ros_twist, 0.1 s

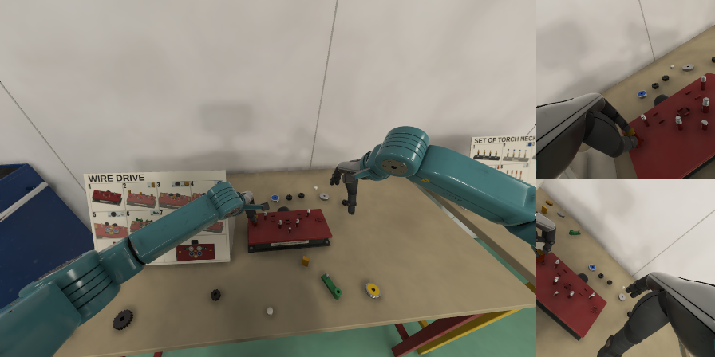R 504 -260 237, 0 0 -100, 100 0 0, 96, tips 15 -12 123, 21 106 124, 4 106 125. L 564 -9 106, 0 -25 -97, -100 1 -1, 1, tips 15 -35 124, 16 -57 125, 7 -45 63. Base. Camera 131 -9 600, 79 -9 -61, -11 -99 0

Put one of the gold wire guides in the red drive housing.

right_twist: {linear: {x: 0.000, y: 0.000, z: 0.000}, angular: {x: 0.00, y: 0.00, z: 0.00}}
right_gripper: {position: 0.096}
right_thumb: {thumb_x: 0.000, thumb_y: 0.000, thumb_z: 0.000}
right_index: {index_x: 0.000, index_y: 0.000, index_z: 0.000}
right_middle: {middle_x: 0.000, middle_y: 0.000, middle_z: 0.000}
left_twist: {linear: {x: 0.010, y: -0.003, z: -0.003}, angular: {x: 0.00, y: 0.00, z: 0.00}}
left_gripper: {position: 0.000}
left_thumb: {thumb_x: 0.000, thumb_y: 0.000, thumb_z: 0.000}
left_index: {index_x: 0.000, index_y: 0.000, index_z: 0.000}
left_middle: {middle_x: 0.000, middle_y: 0.000, middle_z: 0.000}
cmd_vel: {linear: {x: 0.000, y: 0.000}, angular: {z: 0.00}}
